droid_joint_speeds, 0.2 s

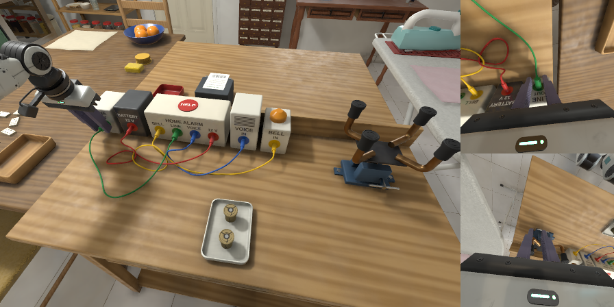R joints 73 85 -49 123 93 -93 26, 407 -368 210, 33 7 -94, -21 98 0, 22. L joints 63 58 -55 67 71 -77 4, 592 498 46, 31 1 -95, -1 100 1, 29. Torso joints 318. Base. Head 10 47. Camera 148 14 487, 67 12 -73, 18 -98 0

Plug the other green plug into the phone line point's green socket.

[0.00, 0.00, 0.00, 0.00, 0.00, 0.00, 0.00, 0.83, 0.02, 0.11, 0.04, 0.17, 0.03, -0.10, 0.06, 0.77, 0.000, 0.000, 0.000, 0.00, 0.00, 0.00]
